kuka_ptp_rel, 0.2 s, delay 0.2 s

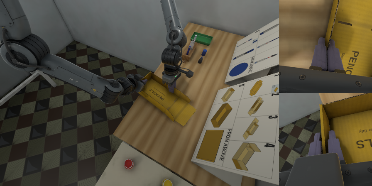R joints -1 20 -32 69 -50 -6 -7, 289 -36 831, 6 78 -62, 98 -18 -13, 15. L joints 32 4 -70 53 -31 -47 -96, 456 -10 827, 23 -7 -97, -18 -98 2, 6. Torso joints 660. Base. Camera 530 -448 1445, -30 45 -84, 86 50 -4

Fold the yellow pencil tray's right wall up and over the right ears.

R: PTP_REL {A1 -0.56, A2 0.80, A3 0.36, A4 0.53, A5 0.10, A6 0.62, A7 -0.41}
R: GRIP(13.7)
L: PTP_REL {A1 -0.02, A2 0.05, A3 0.01, A4 0.06, A5 -0.02, A6 -0.02, A7 0.00}
L: GRIP(0.0)
